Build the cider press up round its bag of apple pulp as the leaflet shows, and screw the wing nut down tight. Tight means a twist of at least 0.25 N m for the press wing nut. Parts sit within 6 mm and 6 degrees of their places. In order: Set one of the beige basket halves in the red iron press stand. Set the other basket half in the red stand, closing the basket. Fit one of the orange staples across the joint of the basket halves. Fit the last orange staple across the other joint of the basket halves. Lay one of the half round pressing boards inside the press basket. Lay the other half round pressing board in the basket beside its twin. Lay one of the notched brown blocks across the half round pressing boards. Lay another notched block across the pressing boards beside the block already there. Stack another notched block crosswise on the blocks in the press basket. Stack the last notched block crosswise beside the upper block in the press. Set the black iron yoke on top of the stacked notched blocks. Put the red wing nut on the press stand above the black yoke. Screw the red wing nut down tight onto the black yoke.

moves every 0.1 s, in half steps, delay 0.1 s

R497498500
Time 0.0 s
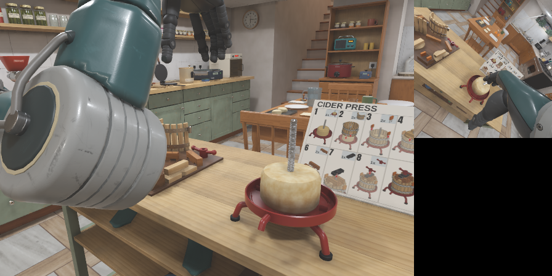C517 R494500369500600500555500584096t515488623i521606624m504606625r487607622l472604602e476516302

B504501499
B513504496
B527508491
B540511487
R500502510 B549514484
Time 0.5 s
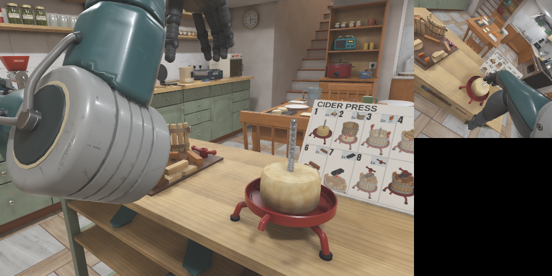C517 R496499373500600501556500583096t515488623i521606624m504606625r487607622l472604602e477516305

B553515483
B553515482
B549513483
B541511486
B530508490
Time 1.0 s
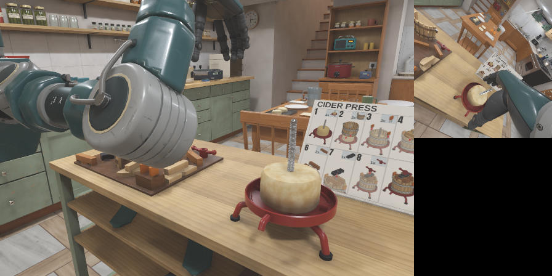C517 R506500393499600500561500579096t515488623i521606624m504606625r487607622l472604602e482516324

B517505495
hold
hold
hold
hold
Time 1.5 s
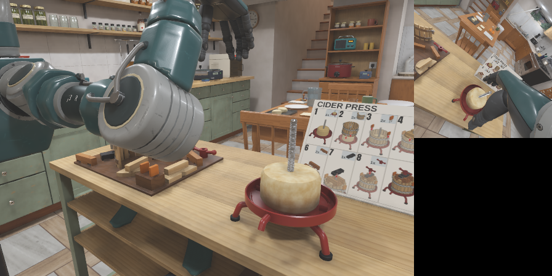C517 R508499396500600500562500578096t515488623i521606624m504606625r487607622l472604602e484516330

hold
hold
hold
hold
hold
R496500502
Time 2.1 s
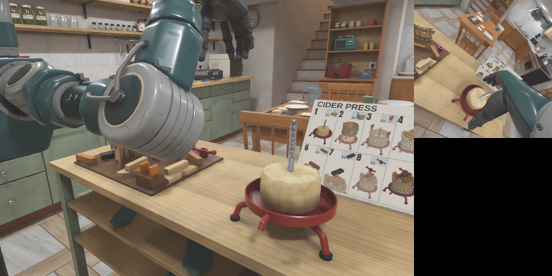C517 R508500396499600500562500578096t515488623i521606624m504606625r487607622l472604602e484516330

R496500507500496500500
R495500513498492499500
R491502518498488499500
R490504524496486500500
R487504530496482500500
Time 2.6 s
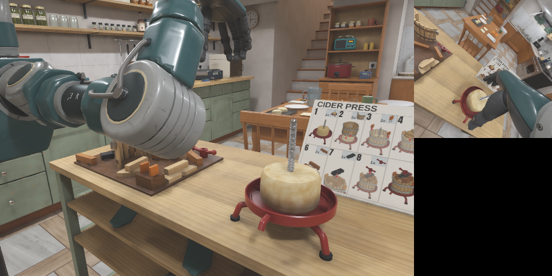C517 R507500399500600499557501582096t515488623i521606624m504606625r487607622l472604602e484515331

R487504534496478500500
R485506537496476500500
R483506541494474499500
R478506545494472499500
R476506544492470498500
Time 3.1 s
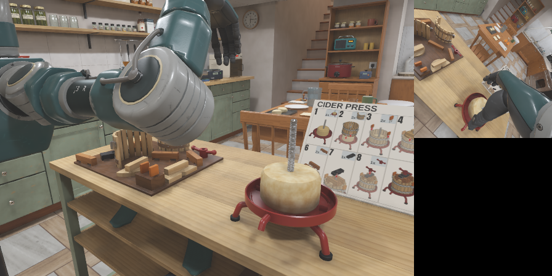C517 R504502408501600494539505592096t515488623i521606624m504606625r487607622l472604602e487512335

R474506543492468498500e510480518
R473506542492468498500
R472508539492468498500e505478515
R472510535492470498500e499470509
R473508530492472498500e489454496
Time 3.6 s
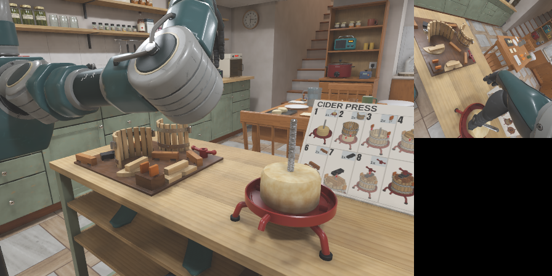C517 R499504419506599487512512599096t515488623i521606624m504606625r487607622l472604602e490506340

R474508524491472499500e485450494
R476510521491472499500e484450492
R482512515493476500500e484458495
R486512508493482503500e484464492
R489512503493484503500e480468486
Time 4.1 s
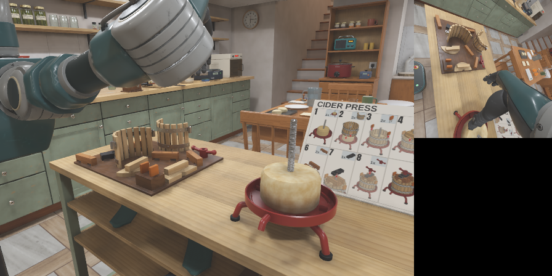C517 R494506425510598482489519598096t515488623i521606624m504606625r487607622l472604602e487493340

R491512495496488502500e474466482
R494510490499490502500e471470478
R499508486499494502500e469474477
R503508483501496503500e469478477
R505508480502498504500e467482473
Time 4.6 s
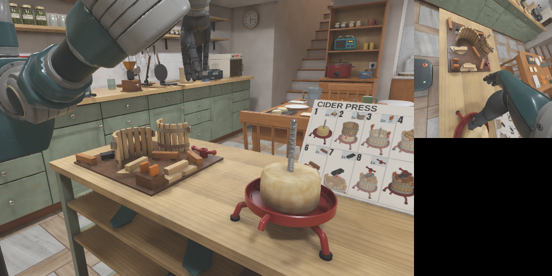C517 R493509423509598480479521596096t515488623i521606624m504606625r487607622l472604602e480484336

R507506476504500505500e465484472
R509506473505502503500e464486471
R509506473507504504500e465492470
R507506472507506504500e466496471
R508506475507506504500e469498474
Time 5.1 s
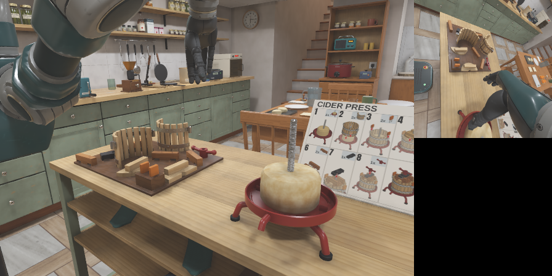C517 R495512417505599485479515597096t515488623i521606624m504606625r487607622l472604602e471479329

R508504475508506502500e470500475
R507504476508504502500e473500479
R505504480508504502500e476502481
R505504484506504501500e480502486
R503502488504504500500e486504489
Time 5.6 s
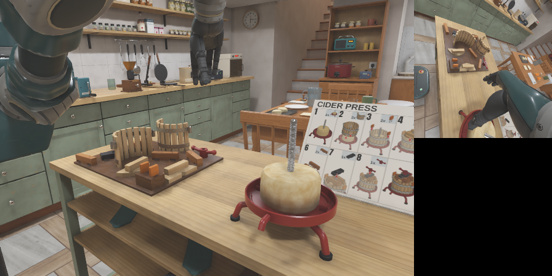C517 R498513411501600492483508598096t515488623i521606624m504606625r487607622l472604602e464478323

R502500489e491504492
R501500494502502501500e494502494
Re499502497
hold
hold
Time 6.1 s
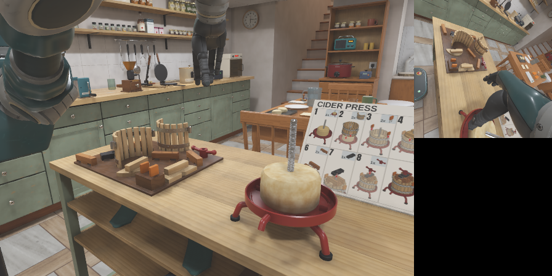C517 R499513409501600494485506599096t515488623i521606624m504606625r487607622l472604602e461478321

hold
hold
R495500501
R495498501
hold
R497498501
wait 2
Re505510499
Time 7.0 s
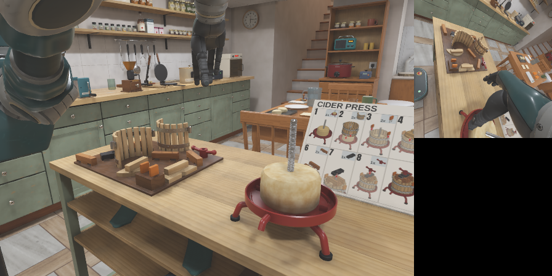C517 R498513409501600494485506599096t515488623i521606624m504606625r487607622l472604602e461479321

Re521536496
R497500501e535560495
Re541570497
Re540566503
Re538564506
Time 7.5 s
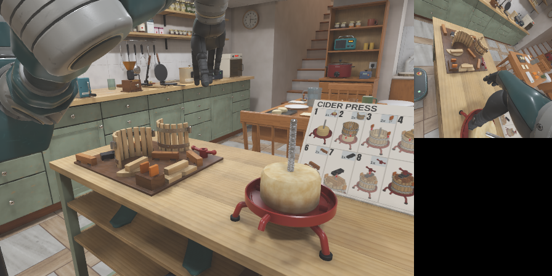C517 R498513409501600494485506599096t515488623i521606624m504606625r487607622l472604602e467488321

Re530550509
hold
hold
hold
R484506519500496500500t500505501i500495501m500495500r500495500l500497502
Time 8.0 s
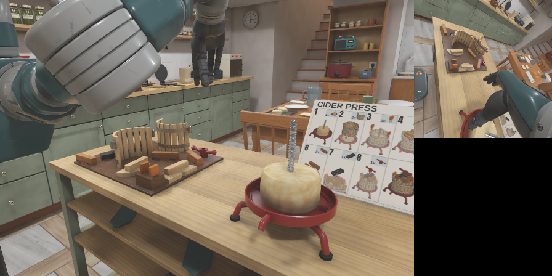C517 R498513409501600494485506599096t515488623i521606624m504606625r487607622l472604602e473498322

R467514539500492500500t500510501i500490501m500489500r500489500l500492504
R449524565500488500500t500511501i500488501m500488500r500488500l500491504
R437530581500484500500t500513500i500488500m500488500r500488500l501492504e575568566
R434534587500482500500t500512500i500489500m500488500r500488500l501494503e597608602
R437534586500482500500t500512500i500489500m500488500r500488500l500490502e590614622
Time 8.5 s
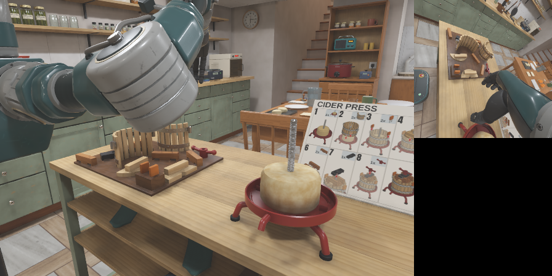C517 R487519423501600494476506597072t515503624i521589626m504591625r488591622l472594607e483505330

R434530587500484500500t500513500i500489500m500488500r500488500l500490501e568588627
R428530590500482500500t500501500i500500499m500499500r500495500l500492500e551562626
R425532590500482500500t501512498i500494499m500497499r500495500l500494500
R428536590500480500500t500501500i500496500m500496500l500497500
R428536590500480500500t500503500r500496500l500496500
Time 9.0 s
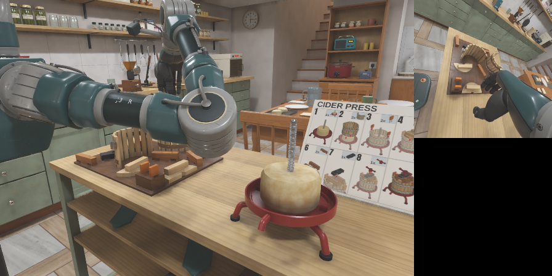C517 R470527445503600494461507592046t516518624i521578625m504580625r488577622l472580609e500527364

R428536590502482501500i500500501m500499500r500498500
R428534590502482501500t501516497i500493499m500497499
R429534588502482501500t500502500i500498500m500498500
R428534590501482498500t499497501
R428534590501482498500t499493501
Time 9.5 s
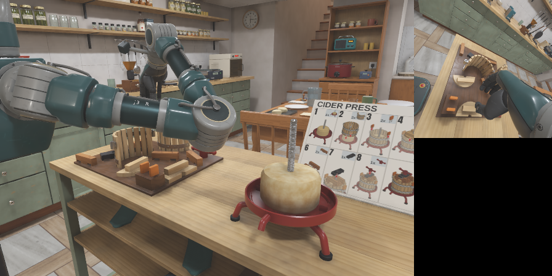C517 R453537469503600494446507584034t516524623i521573625m504575625r488575622l472577609e501535395

R428534590502482501500
R429536588502482501500
R431536589502482501500
R430534591503482499500
R430534591503482499500
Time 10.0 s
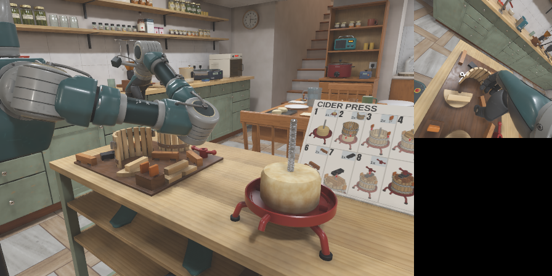C517 R435546492504600494433507574040t515519624i521574626m504574625r488575622l472577609e493539421

R431536589503480499500
R431536589502480501500
R431536589502482501500
R436536583502484501500
R445536569502486501500
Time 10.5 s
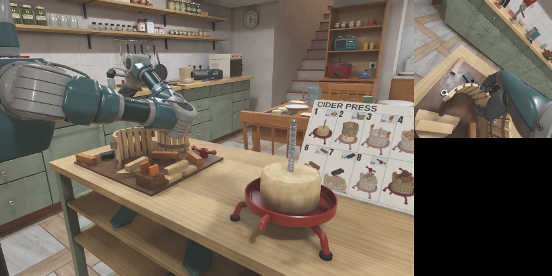C517 R417555515505600496421507562040t515519624i521574626m504574625r488575622l472577609e478541442

R462532547502490501500
R480524525
R495514509
hold
hold
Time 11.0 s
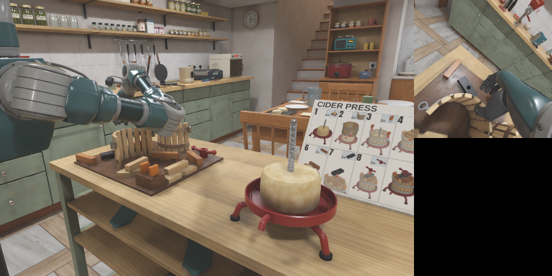C517 R410561524505600496418506557040t515519624i521574626m504574625r488575622l472577609e469542450

hold
hold
R498500499
hold
R499500497
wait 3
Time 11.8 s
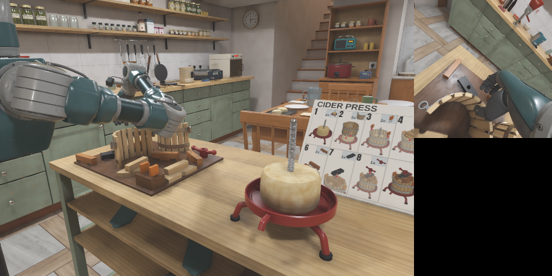C517 R410561524505600497418506557040t515519624i521574626m504574625r488575622l472577609e469542449

R497508501501498498500
R496518502t500501500i500499500r500499500l500499500
R496532502502496501500m500499500
R496540502502496501500l500499500
R497546501
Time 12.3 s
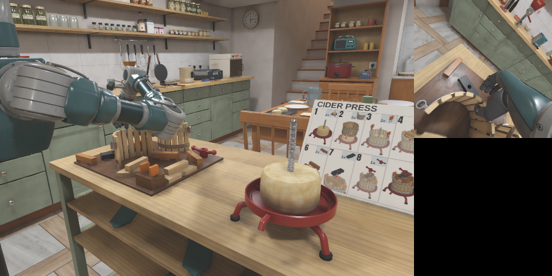C517 R410566524505600497417505555039t515520624i521573625m504574625r488574622l472576609e468544449

R497540501
R498530499
R498518499
R497510498
hold
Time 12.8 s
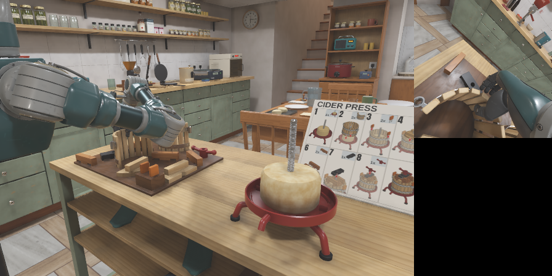C517 R410574525505600498417505555038t515520624i521573625m504573625r488574622l472576609e468549447

hold
R498498499t500502500i500497500m500497500r500497500l500497500
Rt500504500i500495500m500495500r500495500l500495500
Ri500495500m500495500r500495500l500495500
Rt500504500i500495500m500495500r500495500l500495500
Rt500503500i500495500m500495500r500495500l500495500
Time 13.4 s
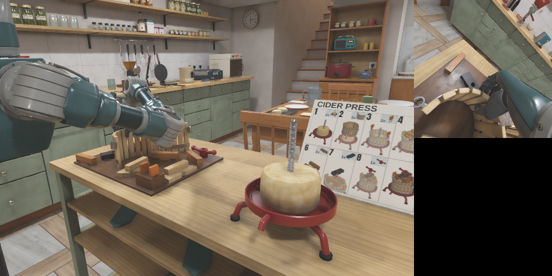C517 R410574524505600498417505555031t515523624i521569626m504569625r488570622l472572609e468549447

Rt500503500i500494500m500495500r500495500l500495500
Rt500503500i500494500m500495500r500495500l500495500
Rt500504500i500494500m500495500r500495500l500495500
Rt500504500i500494500m500495500r500495500l500495500
Rt500504500i500494500m500495500r500494500l500495500
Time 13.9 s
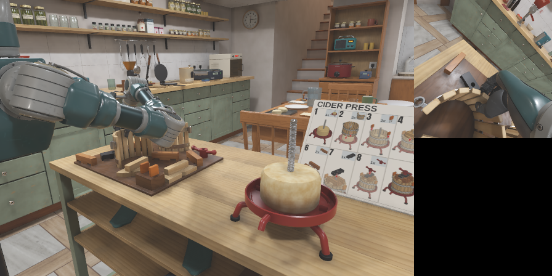C517 R410574524505600498417505555018t515528624i521560626m504561625r488562622l472564609e468549447

Rt500504500i500499499m500495500r500494500l501495500
Rt500504500m500495500r500494500l501495500
Rt500502500m500495500r500495500l500495500
Rt500509497i500492498m500498498r500496500l500495500
Rt502519493i499487496m500495496
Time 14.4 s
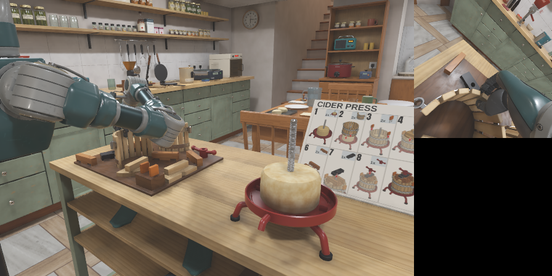C517 R410574525505600498417505555010t515532625i521558625m504556626r488553622l472556609e468549447

Rt503527489i499484494m501492495
R498496499r501495498
R498478499i499484494l500499500
R499454497
R506426494501502498500
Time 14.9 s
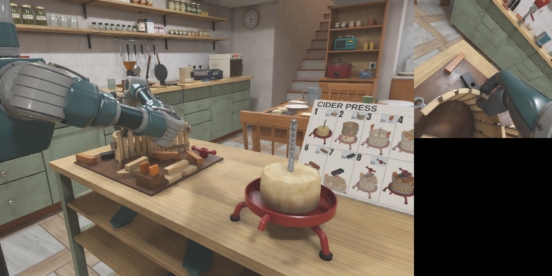C517 R410573524505600497417505555006t516534624i522556625m505555625r488550622l472552609e468548447

R518412485501506498500t502527488r500498499
R541424471498514499500e538464483
R563446456498520499500e553478462
R581466446498524499500e562490444
R589474441498526499500
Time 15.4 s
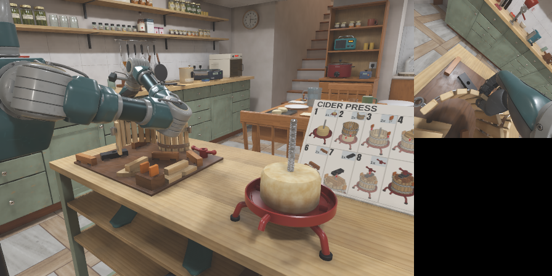C517 R418556519505600497422506562006t516533624i522555626m505554625r488549621l472551609e475541444

R593478439497528498500
R591478438497528498500
R590478439497528498500
R590478439498528496500
R592478439497528498500
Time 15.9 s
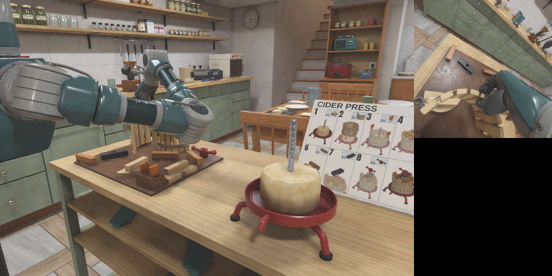C517 R442551504505600495439507579006t516533624i522555626m505554625r488549621l472551609e490540425

R591478438498528499500
R593480439498528499500
R591478441497526498500
R591478440497526498500t501527489i498484493m499494498
R590478439497528498500
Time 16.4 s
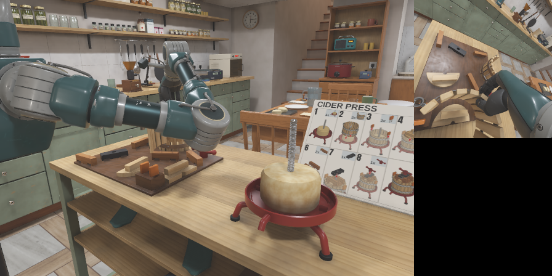C517 R467546488504600493461508592006t516533624i522555626m505554625r488549621l472551609e499538404

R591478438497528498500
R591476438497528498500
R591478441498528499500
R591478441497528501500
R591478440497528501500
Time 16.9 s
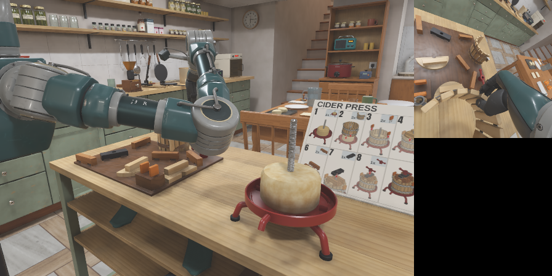C517 R491541472502600491485510598006t516533624i521555626m503554625r488549621l472551609e502533384

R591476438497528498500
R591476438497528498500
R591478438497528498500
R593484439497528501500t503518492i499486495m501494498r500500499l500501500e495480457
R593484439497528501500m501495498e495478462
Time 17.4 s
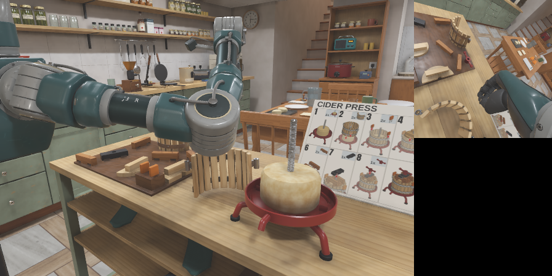C517 R516535456499599489510511599000t514544621i521551624m504550624r488547621l472551609e502528370

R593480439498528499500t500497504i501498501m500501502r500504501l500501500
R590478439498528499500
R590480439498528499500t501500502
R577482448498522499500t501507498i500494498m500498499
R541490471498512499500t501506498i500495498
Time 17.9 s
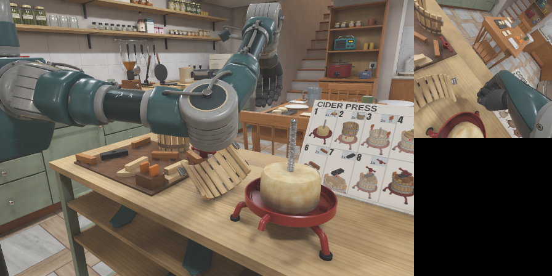C517 R540531441495599488534513593000t514541625i521552626m504551626r488551621l472553609e501523364

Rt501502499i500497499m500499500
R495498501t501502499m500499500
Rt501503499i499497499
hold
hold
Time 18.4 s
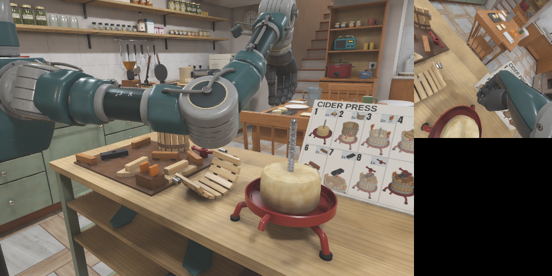C517 R546530437495599487539514591000t515542624i521551626m504550625r488551621l472553609e501522364

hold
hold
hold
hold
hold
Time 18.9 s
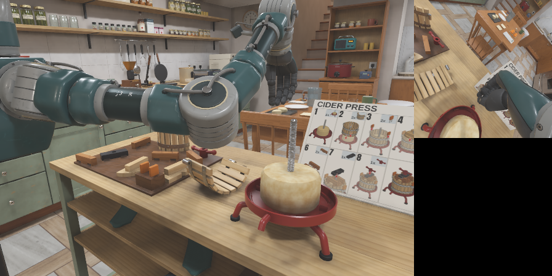C517 R546530437495599487539514591000t515541624i521551626m504550625r488551621l472553609e501522364

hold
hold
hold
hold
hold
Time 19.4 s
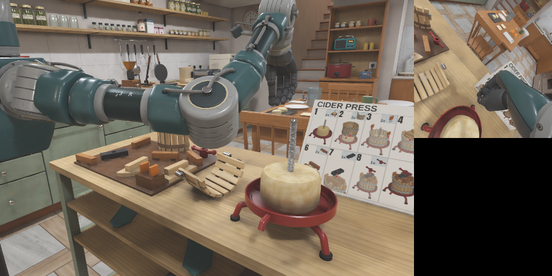C517 R546530437495599487539514591000t515541624i521551626m504550625r488551621l472553609e501522364

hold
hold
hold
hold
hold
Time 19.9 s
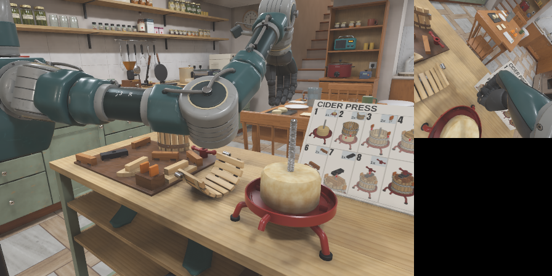C517 R546530437495599487539514591000t515541624i521551626m504550625r488551621l472553609e501522364

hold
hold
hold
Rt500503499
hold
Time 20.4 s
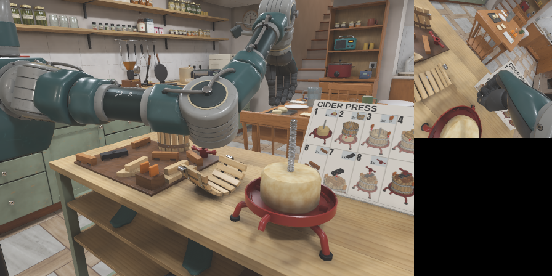C517 R546530437495599487539514591000t515541624i521551626m504550625r488551621l472553609e501522364

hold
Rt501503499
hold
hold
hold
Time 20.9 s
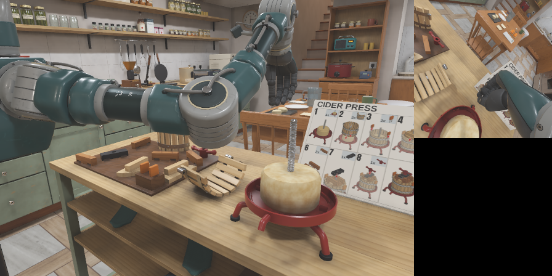C517 R546530437495599487539514591000t514541624i521551626m504550625r488551621l472553609e501522364

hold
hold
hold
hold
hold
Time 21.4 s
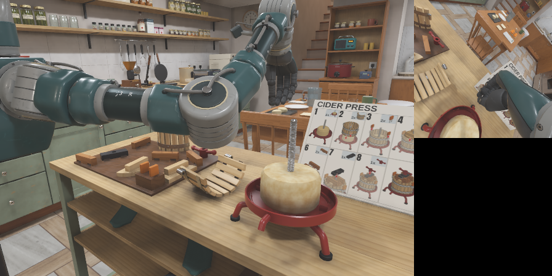C517 R546530437495599487539514591000t514541624i521551626m504550625r488551621l472553609e501522364

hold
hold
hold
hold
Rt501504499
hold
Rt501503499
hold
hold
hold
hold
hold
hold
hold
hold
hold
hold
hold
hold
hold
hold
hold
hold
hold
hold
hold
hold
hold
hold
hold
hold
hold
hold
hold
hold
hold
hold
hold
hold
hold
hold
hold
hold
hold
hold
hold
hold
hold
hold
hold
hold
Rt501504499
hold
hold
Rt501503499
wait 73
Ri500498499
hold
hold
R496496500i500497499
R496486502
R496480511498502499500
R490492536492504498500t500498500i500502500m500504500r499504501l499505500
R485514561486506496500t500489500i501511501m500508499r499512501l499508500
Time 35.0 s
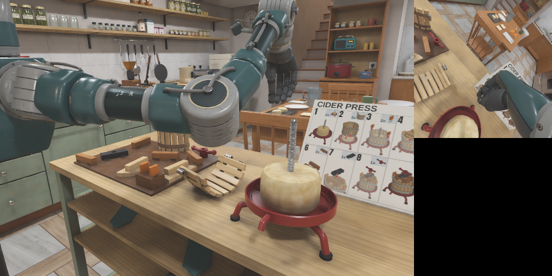C517 R546528438495599487539514591000t515542624i522552626m504550625r488551621l472553609e502522366

R482540580480506495500t500484500i500511499m500518500r500517500l500515500
R481556586478508494500i499514500m500514500r500512499l501512500
R477562589480508495500m500509500r500507500l501509500
R473562584480508495500m500503500r500502500
R465562577480506495500l500502500
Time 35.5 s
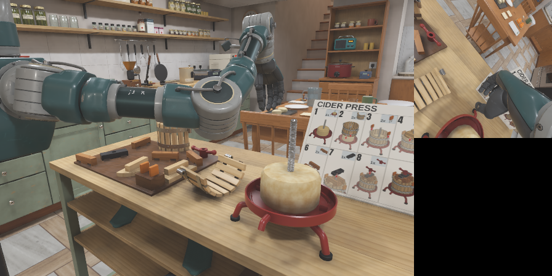C517 R542538457497596471545527585026t515526624i521567626m504567625r487568621l472569609e504524384

R456562569480506495500
R444564559479506497500
R434564552479506497500
R425562544479504497500
R418564535479504499500e485524545
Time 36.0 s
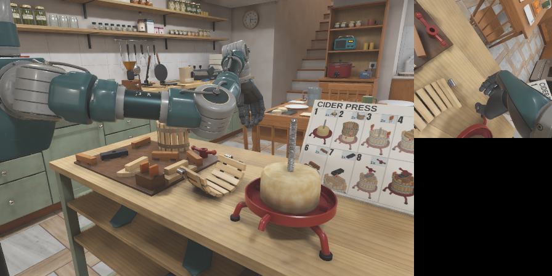C517 R530554473498589454551541576028t515525624i521569626m504568625r487569621l472571609e501530402

R420564529481504500500
R427564524484504500500e486518536
R438568521486502501500e488512528
R450570517488502500500
R465570512493502500500
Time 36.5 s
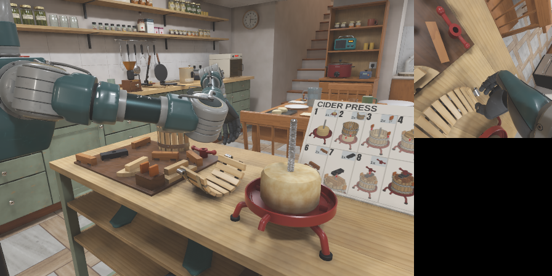C517 R512571480497580440553552567028t515525624i521569626m504568625r487569621l472571609e498535411

R477570507495500501500
R488566504497500501500
R495560501
R497544498
R497526498
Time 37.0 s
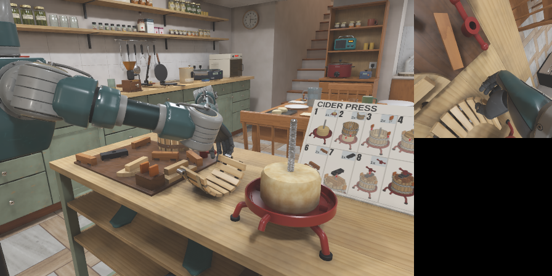C517 R507589482496577437554555564028t515525624i521569626m504568625r487569621l472571609e495542414

R497510501
R497502501
hold
hold
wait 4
R497500493
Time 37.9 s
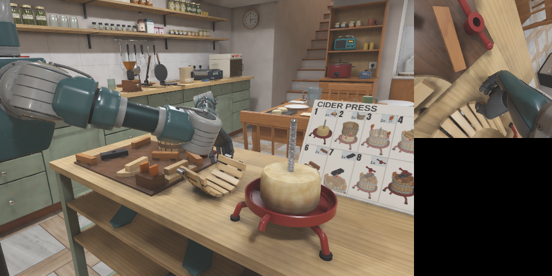C517 R507592482496577437554555564028t515525624i521569626m504568625r487569621l472571609e494544414

R497502486t500502500i500498499m500498500r500498500l500498500
R495508476t501504500i500496499m500499500
R496512472t500501500i500498499m500499500
R497512470t500504500i500498500m500499500
R496510472t501509498i500495499m500497499
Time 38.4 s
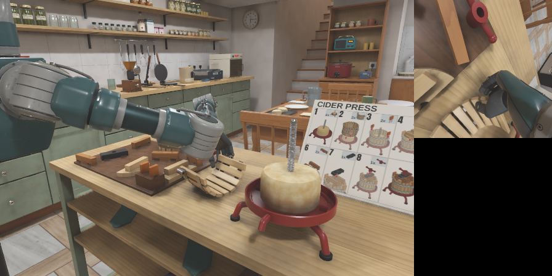C517 R506594477496577437554555564024t515528624i521566625m504567625r487567621l472569609e495545410

R496508479t500502500i500500501m500499500
R496506488i500500501m500498501r500498500l500497500
R498502496t499500502i500497501m500497501r500495500l500495500
R497500498t500502501i500494500m500495500l500495500
R498498499t500504500i500493500m500494500r500495500l500495500
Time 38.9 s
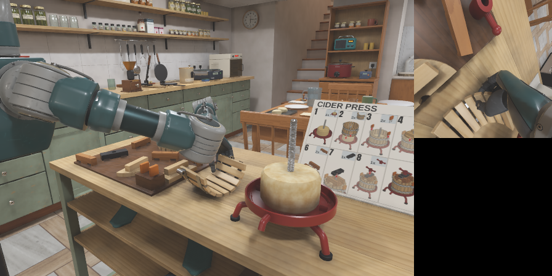C517 R506596474496577437554555564016t515532625i521562626m504563626r487563621l472565609e496546405

Rt500506500i500498500m500495500r500495500l500495500
Ri500499499m500494500r500495500l501495500
Rt500506498i500493498m500498499r500493500l501493500
Rt502519492i499486495m501494496r500494500
Rt504531485i499481493m501491495r501496498
